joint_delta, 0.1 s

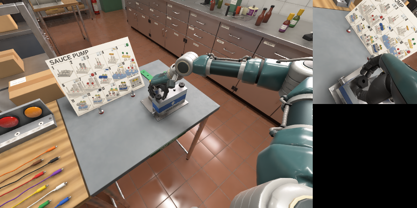R joints 91 65 -104 99 95 -41 -10, 559 -229 985, -1 1 -100, 76 65 0, 32, tips 15 23 124, 24 70 125, 6 70 125, -10 41 64, -21 38 59. Torso joints 753. Base. Head -23 49. Camera 125 -36 1471, 61 -25 -75, -39 -92 0

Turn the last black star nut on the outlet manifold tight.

R471481536433662445224496t500503500i500496500m500496500r500500502l500501501 T502 E500500
